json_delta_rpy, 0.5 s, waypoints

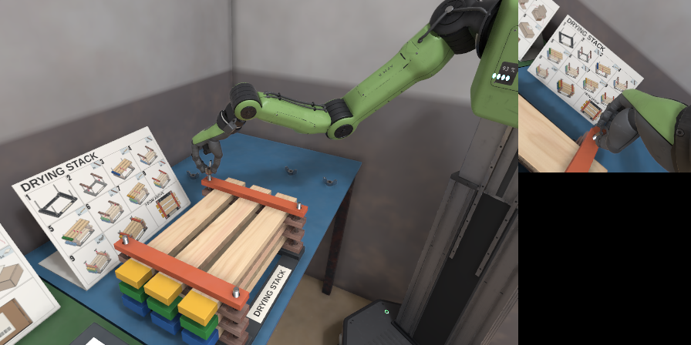R 587 -436 194, -2 -1 -100, 64 -77 0, 14, tips 15 31 124, 24 58 125, 6 62 125, -10 43 56. Base. Camera 845 276 609, -44 -75 -50, -87 50 3

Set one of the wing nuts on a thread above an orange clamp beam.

{"arm": {"position": {"x": 0.4, "y": 0.8, "z": -6.0}, "rotation": {"roll": 0.0, "pitch": 0.0, "yaw": 0.6}, "grip": 0.00, "thumb": {"thumb_x": 0.3, "thumb_y": 9.7, "thumb_z": -2.5}, "index": {"index_x": -0.8, "index_y": -4.2, "index_z": -1.1}, "middle": {"middle_x": -0.1, "middle_y": -5.7, "middle_z": -2.5}, "ring": {"ring_x": 0.0, "ring_y": -0.1, "ring_z": 0.2}}}
